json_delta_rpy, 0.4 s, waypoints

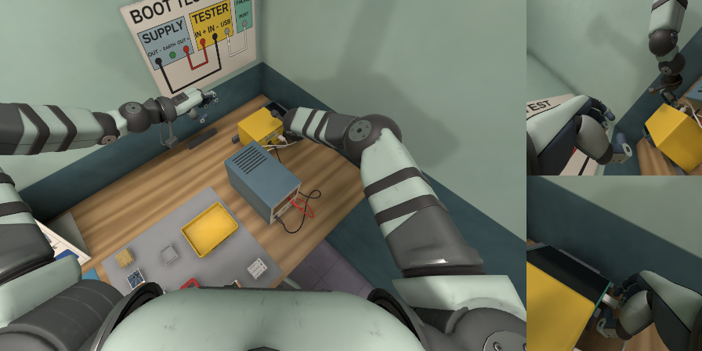R 689 -106 840, 35 24 -90, 65 -76 5, 14, tips 14 21 90, 14 58 91, 5 36 62, -8 34 57. L 592 163 1023, 40 -46 -79, -53 59 -61, 15, tips 14 -20 91, 14 -59 92, 5 -36 62, -9 -34 56. Base. Head 1 60. Camera 122 3 1470, 50 1 -87, 2 -100 0

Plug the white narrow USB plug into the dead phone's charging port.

{"right": {"position": {"x": -2.5, "y": -0.6, "z": 7.4}, "grip": 0.17, "thumb": {"thumb_x": 0.1, "thumb_y": 0.2, "thumb_z": 0.0}, "index": {"index_x": -0.4, "index_y": -0.2, "index_z": 0.0}, "middle": {"middle_x": 0.0, "middle_y": 0.0, "middle_z": -0.5}, "ring": {"ring_x": 0.0, "ring_y": 0.1, "ring_z": -0.9}}, "left": {"position": {"x": -0.1, "y": 0.0, "z": 0.0}, "grip": 0.18, "thumb": {"thumb_x": 0.1, "thumb_y": 0.3, "thumb_z": 0.1}, "index": {"index_x": 0.4, "index_y": 0.7, "index_z": 0.1}, "middle": {"middle_x": 0.0, "middle_y": 0.0, "middle_z": 0.1}, "ring": {"ring_x": 0.0, "ring_y": 0.0, "ring_z": 0.1}}, "base": {"forward": 0.1, "left": 0.1, "turn_left": 0.0}, "head": {"pan": 0.0, "tilt": -0.1}}
